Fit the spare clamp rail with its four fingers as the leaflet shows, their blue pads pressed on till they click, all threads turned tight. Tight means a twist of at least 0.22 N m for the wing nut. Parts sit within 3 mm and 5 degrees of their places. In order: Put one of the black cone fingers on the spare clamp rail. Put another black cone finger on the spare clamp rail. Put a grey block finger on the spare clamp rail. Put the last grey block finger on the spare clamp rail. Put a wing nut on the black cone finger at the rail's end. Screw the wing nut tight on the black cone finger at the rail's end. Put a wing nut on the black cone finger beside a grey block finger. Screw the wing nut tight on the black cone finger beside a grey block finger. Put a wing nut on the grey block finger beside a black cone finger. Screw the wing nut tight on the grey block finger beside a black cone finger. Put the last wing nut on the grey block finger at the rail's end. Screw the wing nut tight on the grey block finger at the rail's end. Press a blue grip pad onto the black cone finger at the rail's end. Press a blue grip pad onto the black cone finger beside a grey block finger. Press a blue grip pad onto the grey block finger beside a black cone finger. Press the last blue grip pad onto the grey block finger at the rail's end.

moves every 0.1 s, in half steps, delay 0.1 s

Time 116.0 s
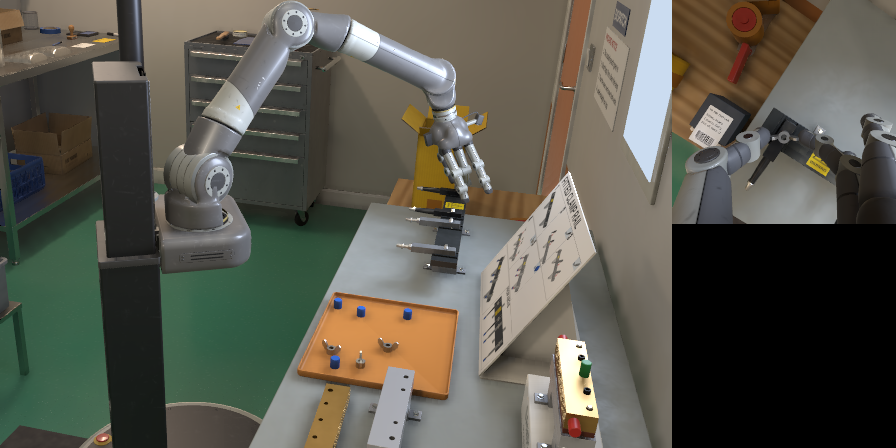C523 R591653703530595508531498405039t500468675i530607671m500530678r470595676e479558672

Rt500493500i500511492r500519490
R497498500t500496500i500508494r500520488
Ri500511491r500516489
Ri500509492r500512491
R499498499t500499501i500511491r500508493
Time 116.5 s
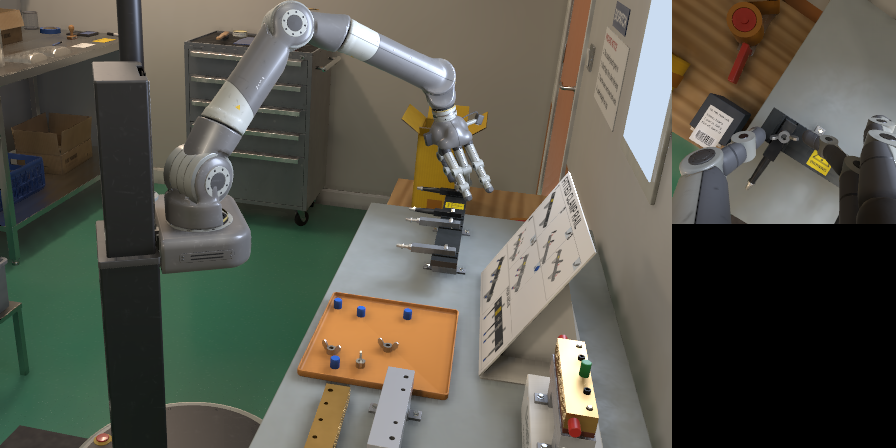C523 R591653703530595508531498405049t500463675i530615665m500535678r470619662e479558672

Ri500508493r500505496
Ri500507494r500502498
Rr500504496
Ri500505496r500503497
Ri500504496r500503497
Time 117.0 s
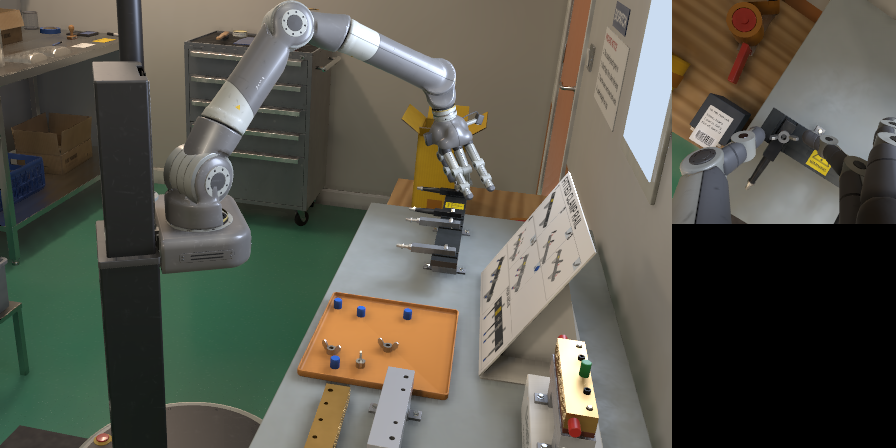C523 R591653703530595508531498405050t500462676i530623659m500535678r470622659e479558672

R494496497497500506500i500502498r500504496
R488492493491502517500
R486492485486502524500
R488496478485500525500r500503497
R492498474485502525500
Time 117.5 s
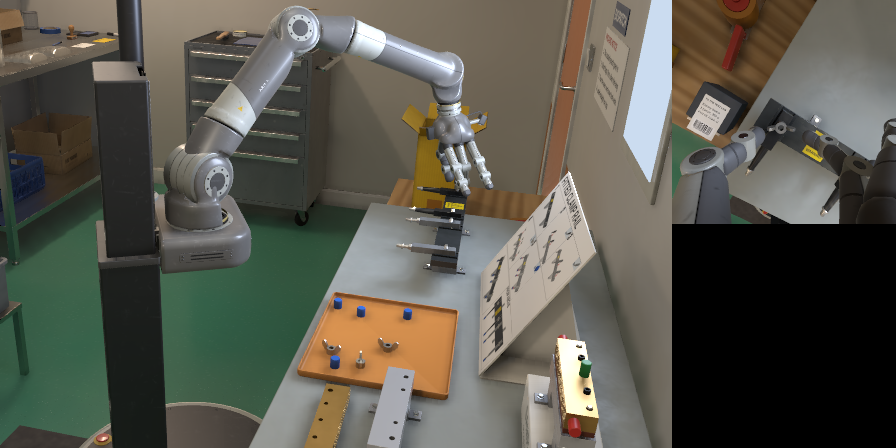C523 R589651700516599499531494405050t500462676i530625657m500535678r470622660e484562675

R497498473485502525500
R509500492488500519500r500503497
R526500519
R539502524
R549500506
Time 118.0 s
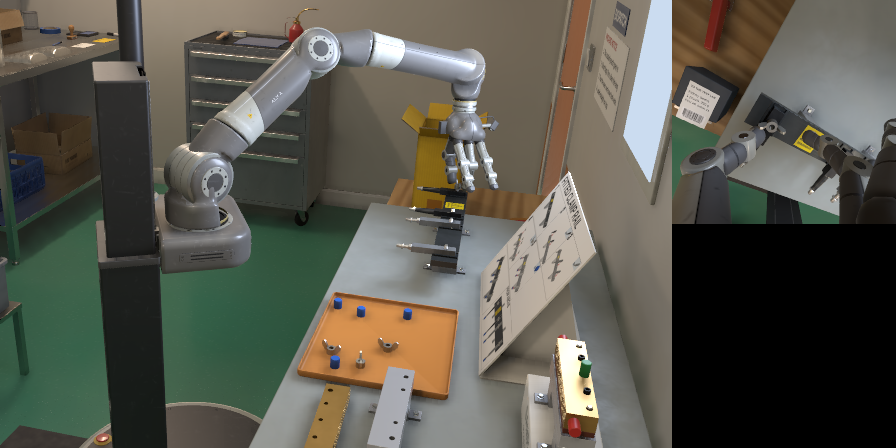C523 R593651700502600490531490405050t500462676i530625657m500535678r470621661e497575677

R547500477r500503497
R531500454t500501499
R503500445
R476498448t500503499r500503497
R456498467
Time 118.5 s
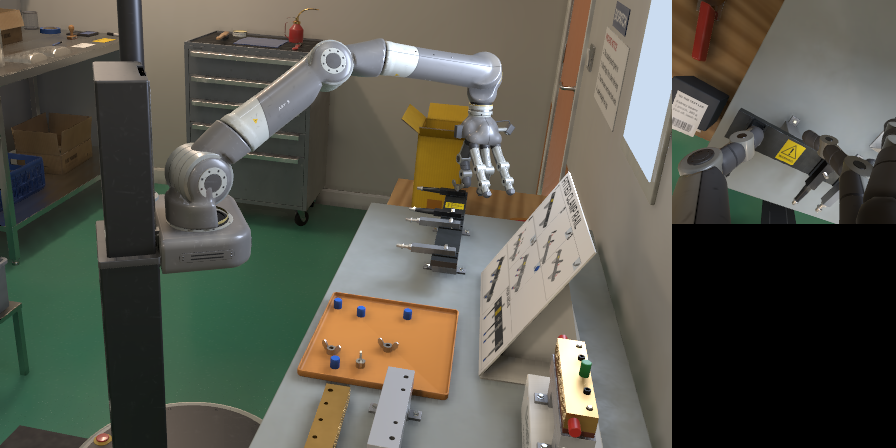C523 R598652690503600491531491405052t500461676i530625657m500535678r470619662e500576673

R444498495t500503499r500503497
R450500522t500502500r500503497
R467500547r500503497
R495502556t500498501r500503497
R522502553r500504496
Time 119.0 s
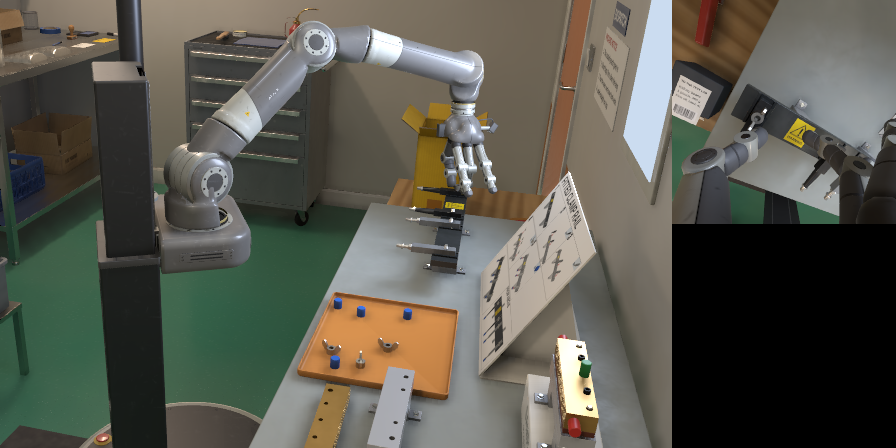C523 R590651696503600491531490405046t500467675i530625657m500535678r470616664e493570676

R541502530t500495501
R552502500t500495501r500506495
R545500472
R526500451
R497498448r500505496
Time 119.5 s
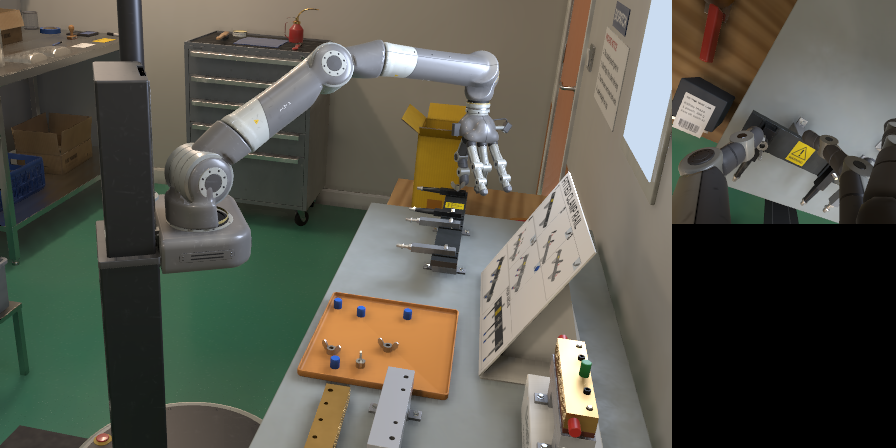C523 R600652695502600491531490405053t500459676i530625657m500535678r470618663e503580674

R470498454t500502500r500505496
R451498474t500503500r500505496
R443498504t500504499r500504496
R452500531r500503497
R474502552
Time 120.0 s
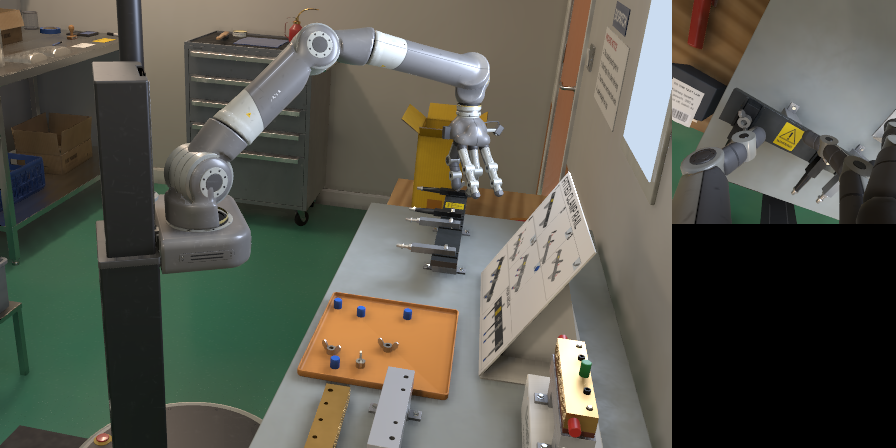C523 R590652691503600491530491405048t500465675i530625657m500535678r470623658e493568674

R502502555
R528502548t500497501
R544502524t500496501
R551502493
R541500465t500498500
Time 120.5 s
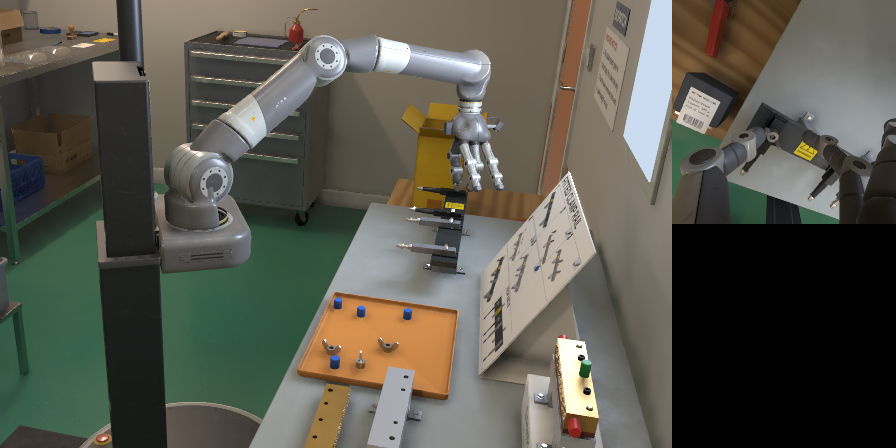C523 R598652700502600490531490405051t500461676i530625657m500535678r470625657e501579676

R519500447
R492498447
R463498458t500503500
R448498483
R443498512t500504500
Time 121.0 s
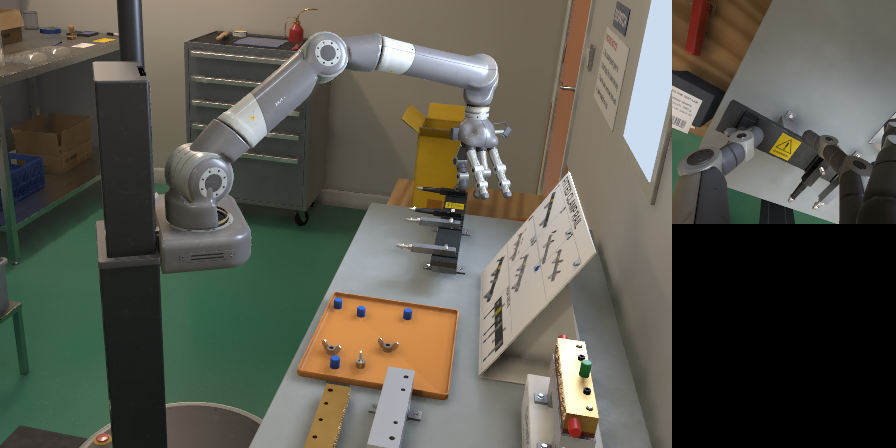C523 R594652689503600491530491405051t500462676i530625657m500535678r470625657e496571673

R458500537
R480500555
R510502554t500498500
R534502542t500497500
R549502517t500496500
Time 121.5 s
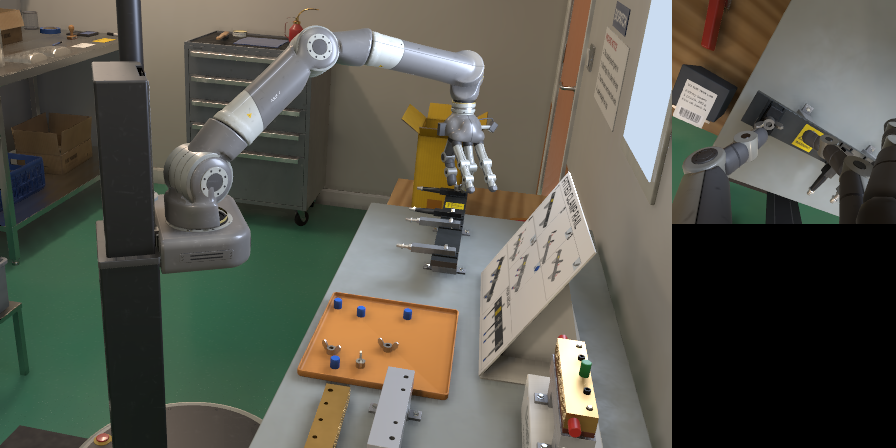C523 R593652700503600490531490405048t500464676i530625657m500535678r470625657e497574677

R550502486
R535500462t500498500
R512498445
R485498449t500501500
R459498462t500503500
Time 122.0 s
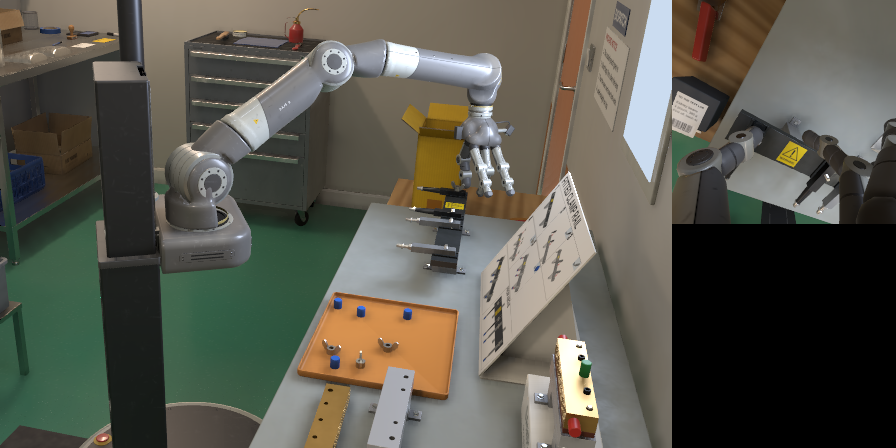C523 R599653691503600491531491405053t500459676i530625657m500535678r470625657e501576673

R447498490t500504500
R444500519
R459502538
R483502543
R504502540
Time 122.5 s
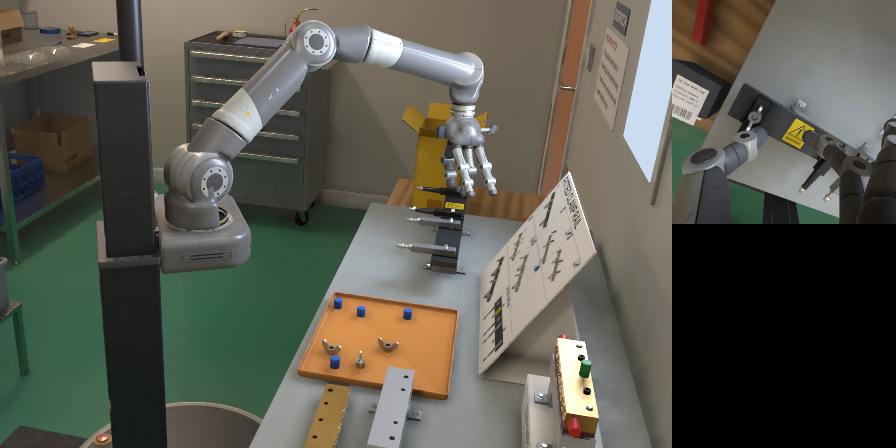C523 R589652694503600491531490405047t500465676i530625657m500535678r470625657e492569675

R516504534t500497501
R519504523
R525502512t500495501
R524500502
R521500496
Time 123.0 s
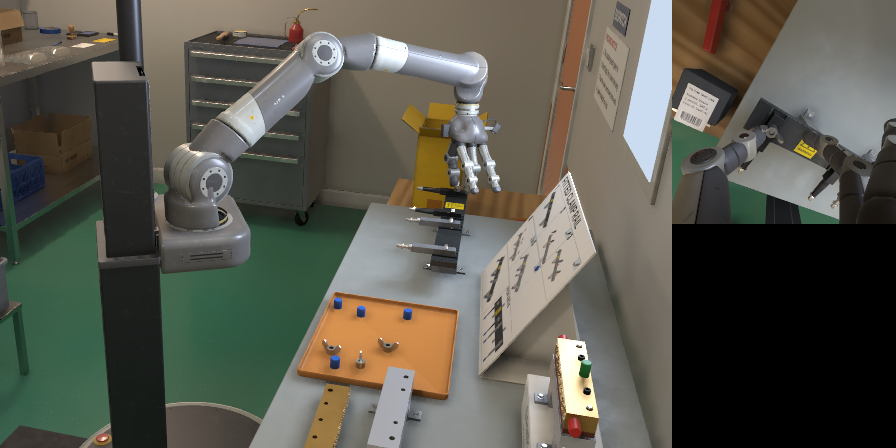C523 R594653699502600491532491406052t500461677i530625657m500535678r470625657e498576677

R516500496
hold
Rt500503499
R506500492t500505499
Rt500506499
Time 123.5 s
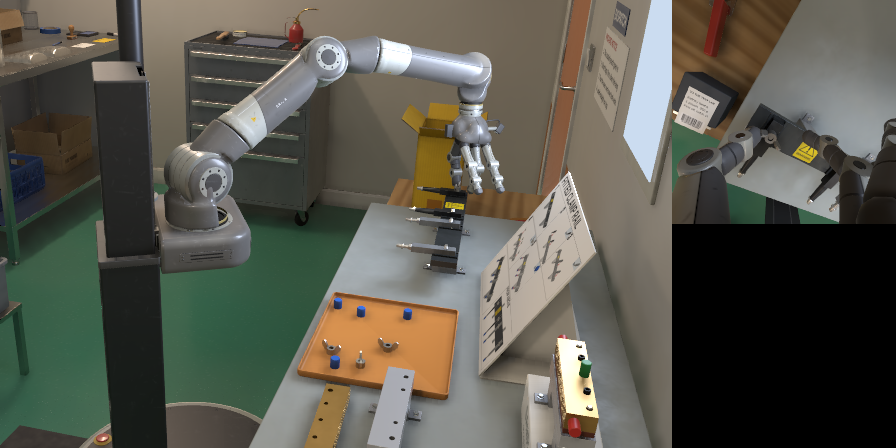C523 R595653700502600491532491406055t500457677i530625657m500535678r470625657e499577676

R499498499t500508499
R489496502t500509498
R486482502t500504499m500495499r500499501
R490458498t500509498i500495504m500484496r500495505
R491444484501500499500t500516496i500493506m500473492r500493506
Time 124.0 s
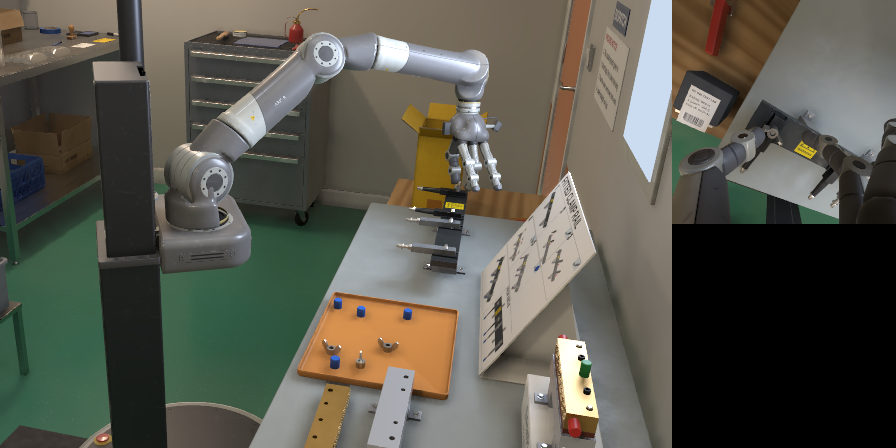C523 R594649700503600491531490405043t500463675i530624658m500530677r470623658e497574676

R483446464504498496500t500501500i500501499m500504501r500501499
R476454443507494490500
R470470427510492485500t500493502
R466484420510488482500
R465494413508486479500r500501499
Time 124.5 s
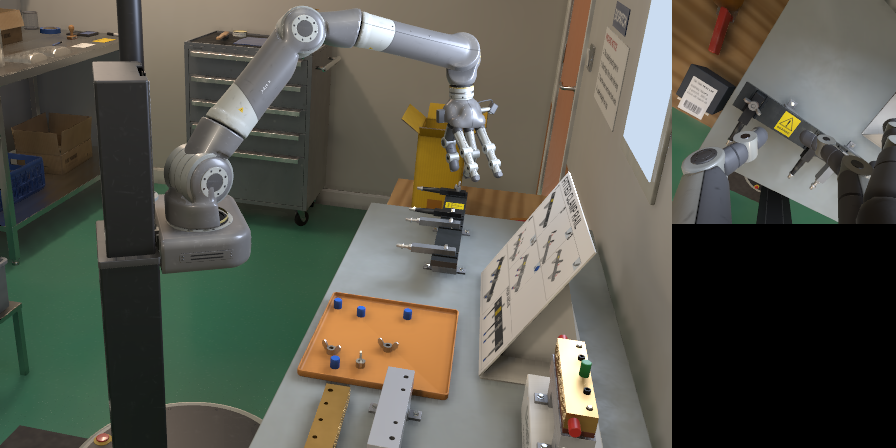C523 R588639684514599499537494407045t500465675i530624657m500533678r470624658e482555665

R462502404508484476500
R459508398506482478500
R458510394501482480500
R460514395495484486500
R459514398490486493500
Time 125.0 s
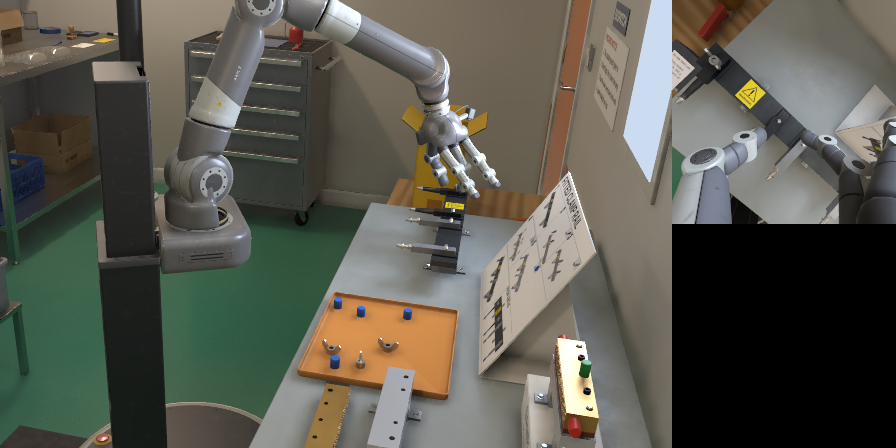C523 R578641656532594506550488414046t500464676i530624657m500533678r470624657e463541645

R461514397487486498500
R461514397487486501500
R462514398487486501500
R462514398487486501500
R464512397486486502500
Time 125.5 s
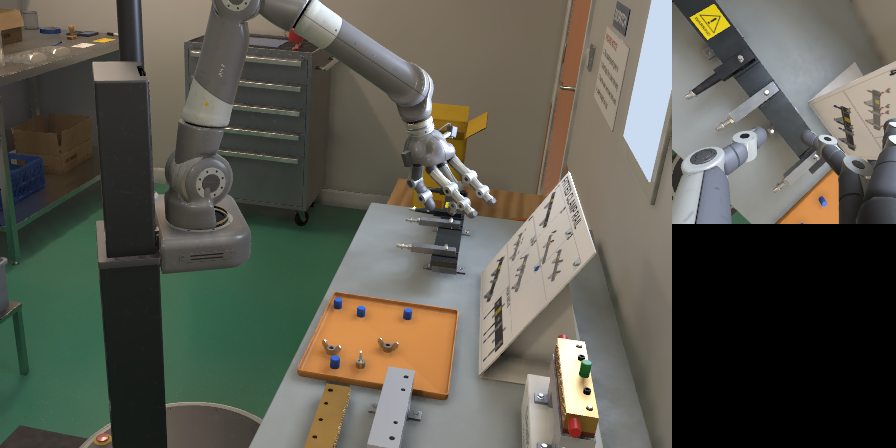C523 R568645628533594500562478424046t500464676i530624657m500533678r470624657e455538635

R464512397486486502500
R462514398486486502500
R462514398486486502500
R462514398486486505500
R461514397486488505500
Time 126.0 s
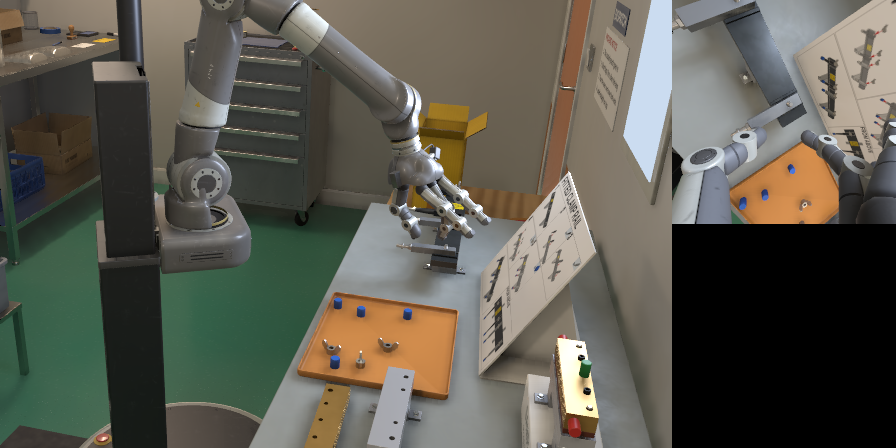C523 R558649599531595493572471437046t500464676i530624657m500533678r470624657e453537630

R464514397488486508500
R464512397490486512500
R465514396495486518500
R464514397499484523500
R465514396502484526500
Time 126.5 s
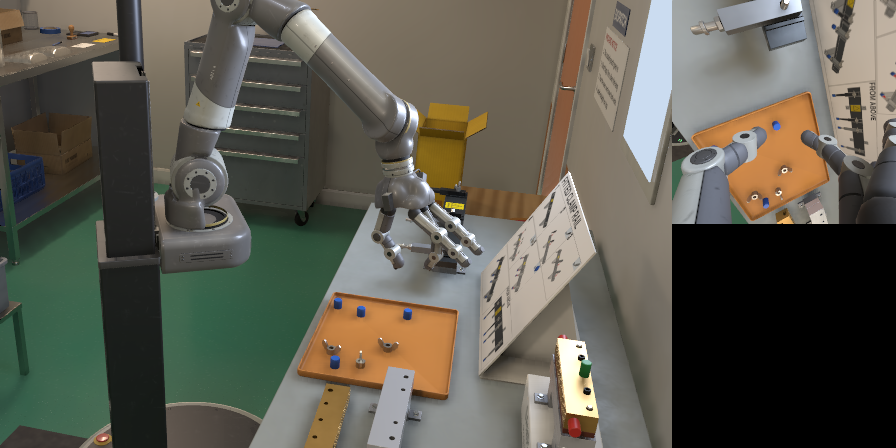C523 R548653570520598491584478451046t500464676i530624657m500533678r470624657e463540627

R465516396506484527500e591534475
R467518397511484523500e588540462
R468520401509486519500
R470520418505490511500
R476522440503496506500
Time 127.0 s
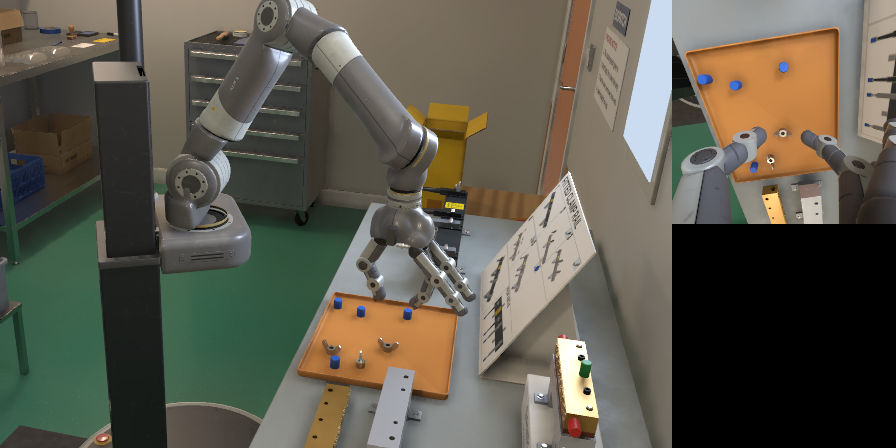C523 R539658543501600499592499462046t500464676i530624657m500533678r470624657e484550616

R486524464501498501500
R492526483
R496518493
hold
hold
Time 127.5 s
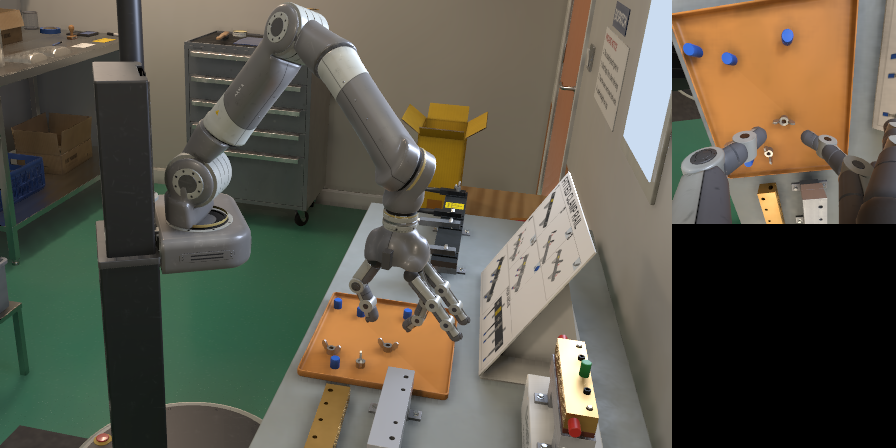C523 R538663538500600500593500463046t500464676i530624657m500533678r470624657e487553612

R499500501
hold
hold
R499500499
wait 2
R497512500
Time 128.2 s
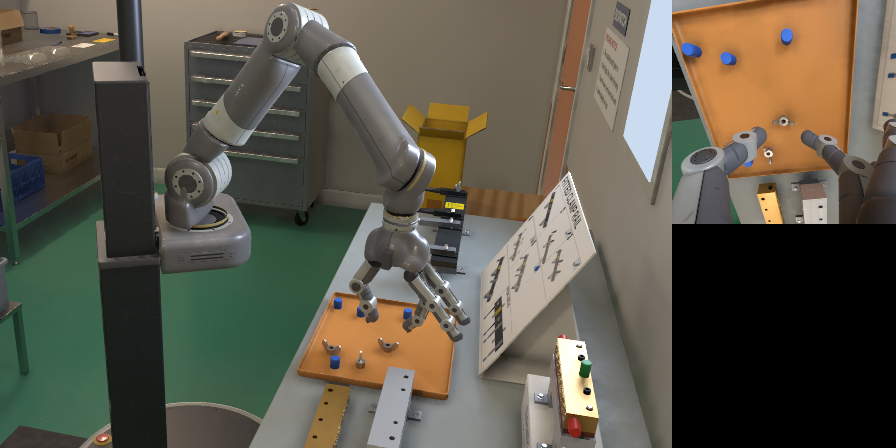C523 R538664538500600500593500463046t500464676i530624657m500533678r470624657e487553612

R497526500
R497534500
R499536499
R497532500
R497526500
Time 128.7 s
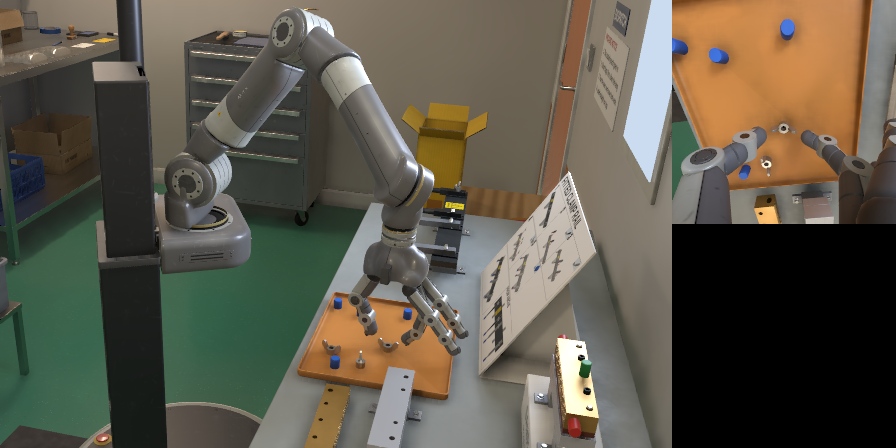C523 R537672538500600500593500463046t500464676i530624657m500533678r470624657e490555610

R500518500
R500512500
hold
hold
R497500500
hold
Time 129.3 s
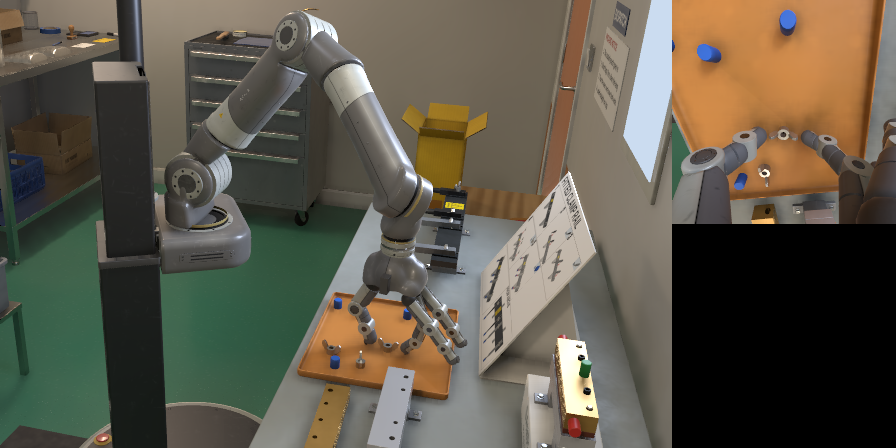C523 R538675538500600500593500463046t500464676i530624657m500533678r470624657e492556610

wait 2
Rt500504500m500496500
hold
Rt500504500m500496500
Rt500504500m500496500
Rt500504500m500496500
Rt500499500m500500501
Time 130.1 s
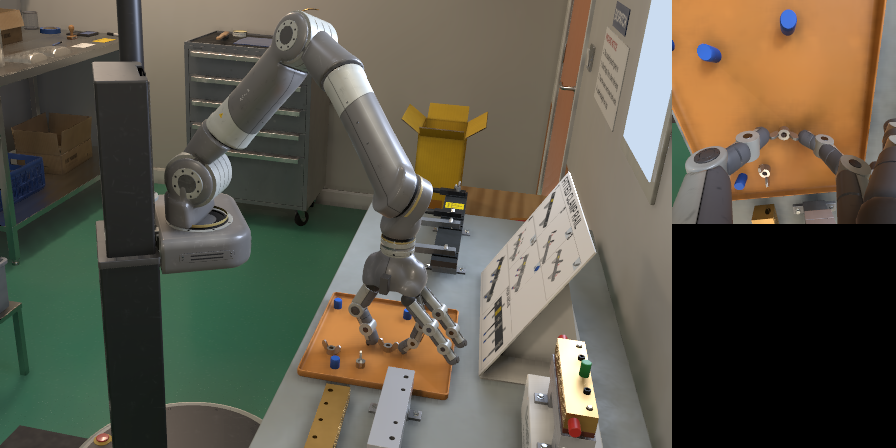C523 R538675538500600500593500463037t500469676i530624657m500529678r470624657e492556610

Rt500508498i500497503m500486496r500497503
Rt500518494i500493506m500472489r500493506
Rt500525491i500493506m500463483r500493506
Ri500492506m500465484r500492506
Rt500526491i500492506m500464484r500492506
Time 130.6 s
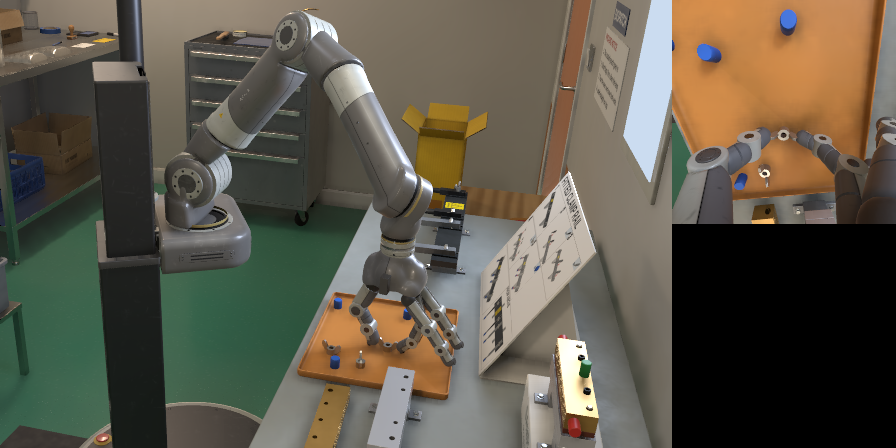C523 R538675538500600500593500463033t500471675i530617663m500526677r470617663e492556610

Ri500492506r500492506
Ri500492505r500492505
Ri500492505m500463484r500492505
Ri500492505r500492505
R499486501i500492505r500492505
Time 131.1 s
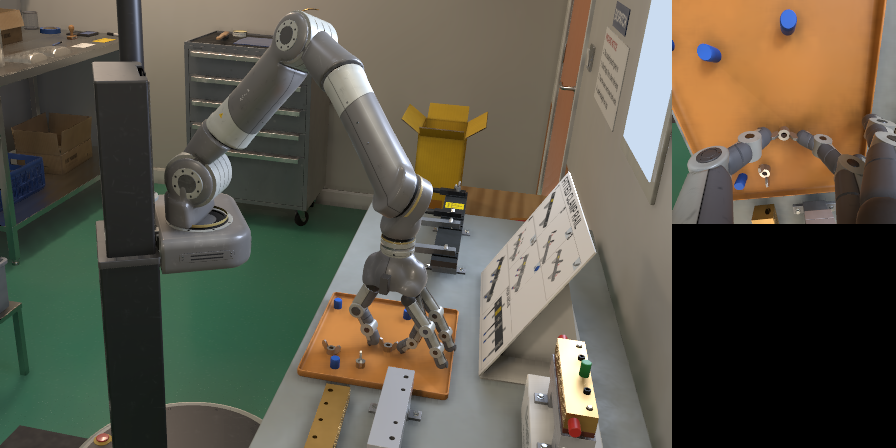C523 R538675538500600500593500463032t500471675i530605672m500527677r470605672e492556610

R499462501
R502444511497502497500
R509438530496506496500
R517440553495512491500
R522450573492520486500
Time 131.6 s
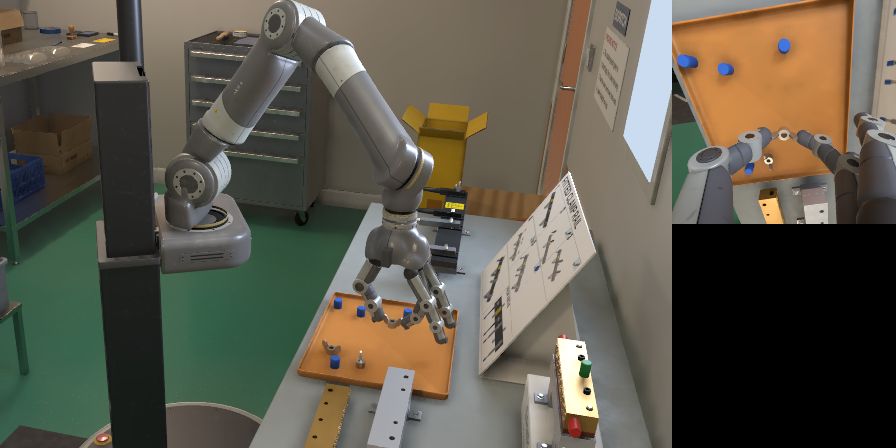C523 R540661545504600497591495458032t500471675i530599675m500527677r470599675e483549617

R524462581491526481500
R526472586494528479500
R528478586497528476500
R528482589499530476500
R528486591505530479500
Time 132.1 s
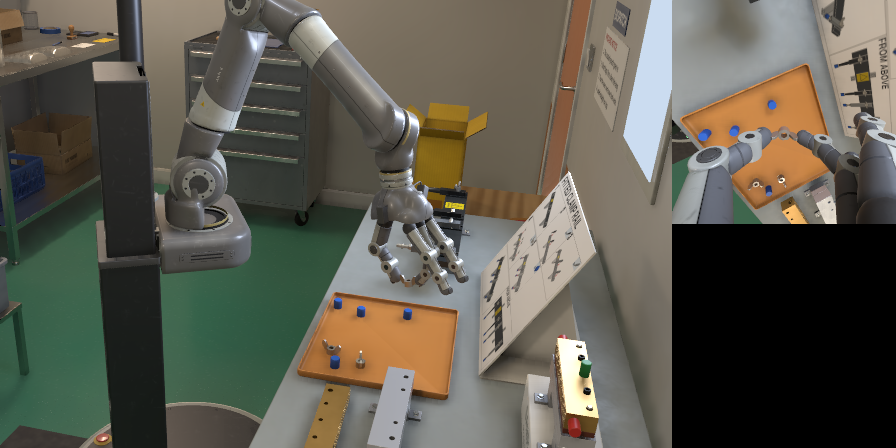C523 R548653568523597488573475436032t500471675i530599675m500527677r470599675e462540628

R531488594509530483500
R534488597513532485500
R535486602517532489500
R535486602519532494500
R536486600520532495500
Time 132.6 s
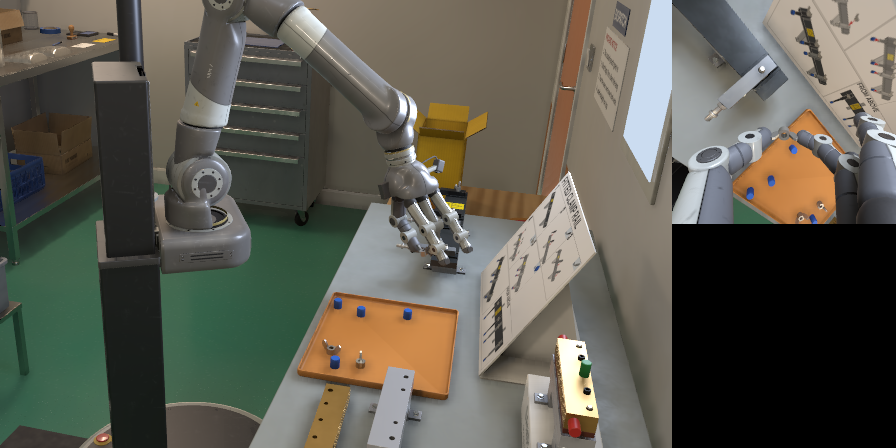C523 R558650596531595491547477415032t500471675i530599675m500527677r470599675e454538631

R535486602520532495500
R535486602520530498500
R535486599520530503500e527508540
R535486596518530510500e542514551
R534488592515530516500
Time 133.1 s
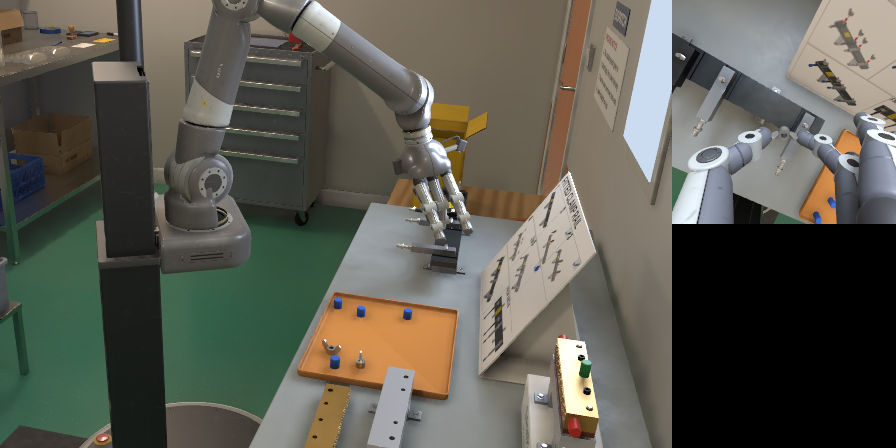C523 R568646624527596499519494402032t500471675i530599675m500527677r470599675e460539640

R534488586512528519500
R534490586509528522500
R533490587506528524500
R533492587504528521500
R534494589501526518500
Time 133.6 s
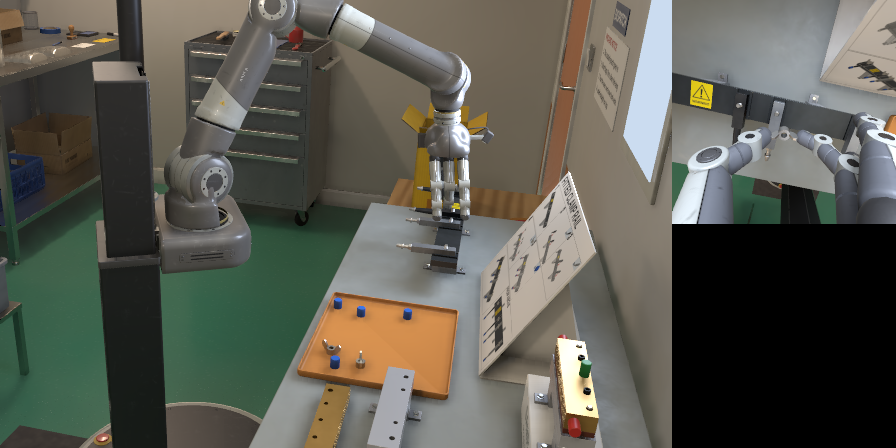C523 R577643649507600501491501400032t500471675i530599675m500527677r470599675e476549657

R529498580500520514500
R522506564501512507500
R513512540501506501500
R505516517
R501516504
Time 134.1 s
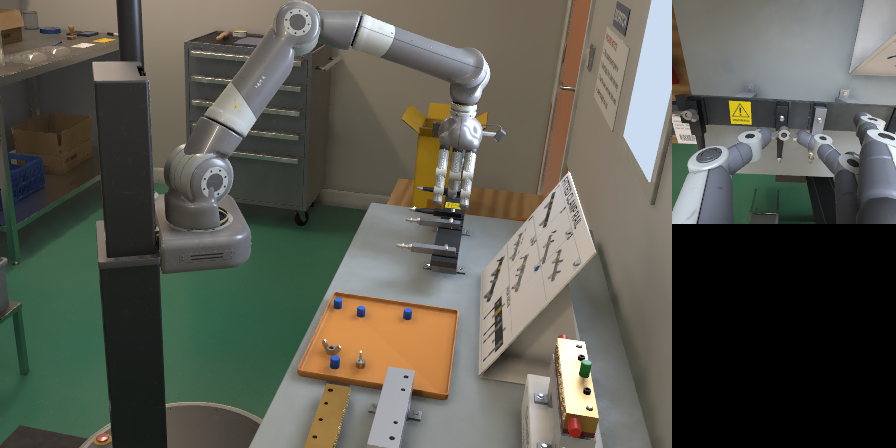C523 R582646664499600500479500402032t500471675i530599675m500527677r470599675e485558665

R500510500
R499504499
hold
hold
hold
hold
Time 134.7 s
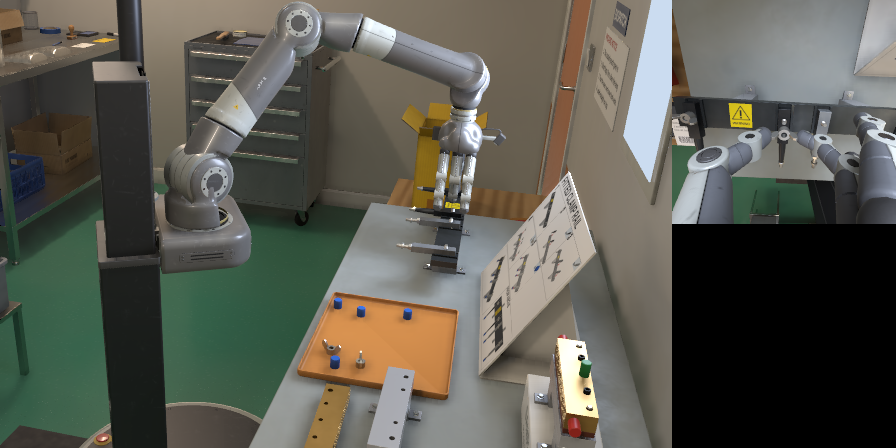C523 R582647665500600500480500402032t500471675i530599675m500527677r470599675e485558665

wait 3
R501510499499502499500
R504520499497502500500
R503520500
R500514500
R499508499
R499508499
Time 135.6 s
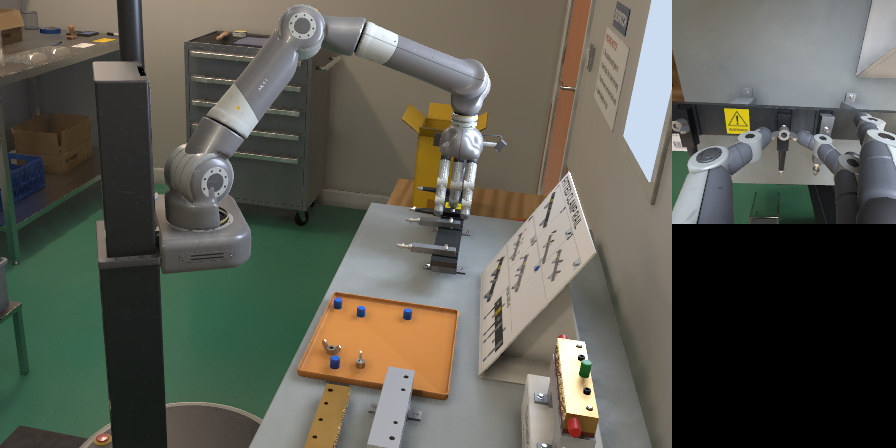C523 R583651664500600499479499402032t500471675i530599675m500527677r470599675e487560667

R499508499
R497506500
R497504500
R497504500
hold
